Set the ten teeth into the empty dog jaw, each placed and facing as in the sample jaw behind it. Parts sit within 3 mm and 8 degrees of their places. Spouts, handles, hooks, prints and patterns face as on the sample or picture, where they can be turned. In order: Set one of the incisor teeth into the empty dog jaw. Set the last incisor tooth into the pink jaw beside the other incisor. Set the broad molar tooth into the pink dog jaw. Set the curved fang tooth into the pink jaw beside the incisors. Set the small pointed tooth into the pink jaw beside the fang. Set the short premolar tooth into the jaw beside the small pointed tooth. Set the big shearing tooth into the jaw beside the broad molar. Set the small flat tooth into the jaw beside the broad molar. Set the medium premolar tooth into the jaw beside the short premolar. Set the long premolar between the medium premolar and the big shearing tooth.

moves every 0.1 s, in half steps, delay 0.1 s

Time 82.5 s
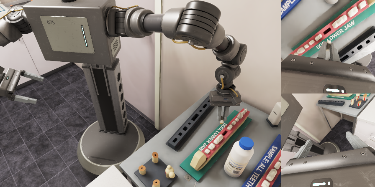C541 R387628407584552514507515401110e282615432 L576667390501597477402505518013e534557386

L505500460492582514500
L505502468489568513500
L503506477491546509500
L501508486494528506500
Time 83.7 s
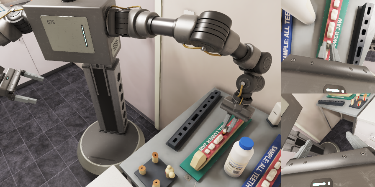C541 R387628407584552514507515401110e282615432 L578670380475594477433500574013e547567394

L500522500
L500520500
L500518500
L500516500
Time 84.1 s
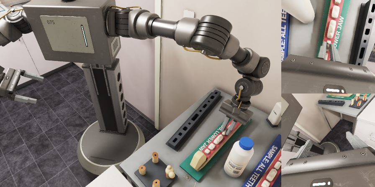C541 R387628407584552514507515401110e282615432 L578675380475594477433500574013e548570394

L500516500
L500522500
hold
L500522500501500502500
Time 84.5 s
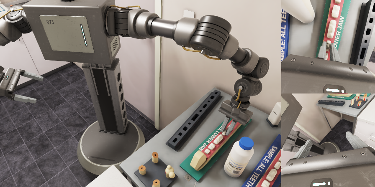C541 R386628408584552514507515401110e282615432 L578675380475594476433501574013e548571394

hold
hold
L500512500503500501515
L501504502
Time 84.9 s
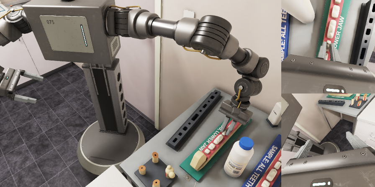C541 R386628408584552514507515401110e282615432 L578675380475594476433501574013e548572395

L500502500
hold
hold
hold
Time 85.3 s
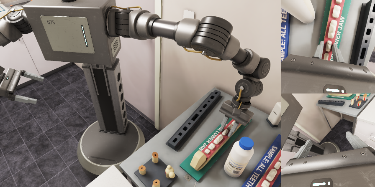C541 R387628407584552514507515401110e282615432 L578675380475594477433500574028e548571394

hold
hold
L498494501
L497482502499500498500
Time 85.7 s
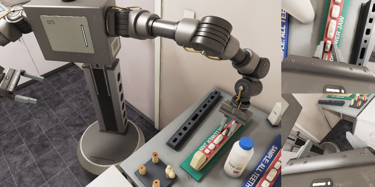C541 R387628407584552514507515401110e282615432 L578675380474594477433500574028e548571394

L488464507500500496500
L478446510498498492540
L468434516498498488540e448436472
L461430520497498486539e445422480
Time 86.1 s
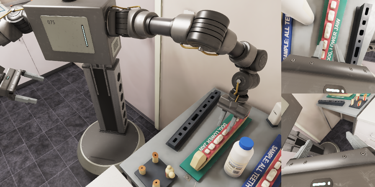C541 R387628407584552514507515401110e282615432 L575666382479595476432504573038e543565391

L455428523497498486500e442418486
L454430524496498484500e434426484
L454442524497498483500e433442482
L454454521497498483500
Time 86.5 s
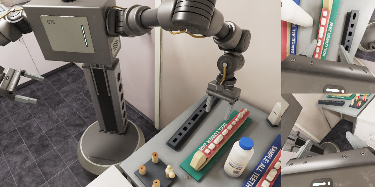C541 R387628407584552514507515401110e282615432 L565651387491596472432514572070e530549387

L460474518497498486500
L469490518499498489500
L480504513499498494500
L488508507500500496500
